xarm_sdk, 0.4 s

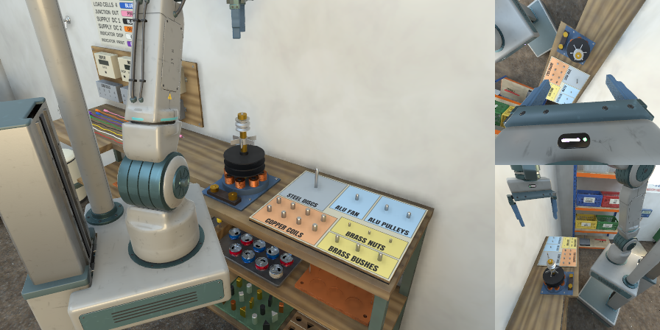R 352 385 514, -1 -1 -100, 38 93 -1, 110. Base. Camera 78 -622 668, 23 84 -49, 96 -29 -4
arm.set_servo_cartesian([352.5, 385.4, 513.5, -179.5, -0.2, 157.7])
arm.set_gripper_position(850)
base.move(0.0, 0.0, 0.0)

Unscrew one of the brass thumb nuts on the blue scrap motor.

arm.set_servo_cartesian([345.0, 391.6, 514.7, -179.5, -0.2, 157.4])
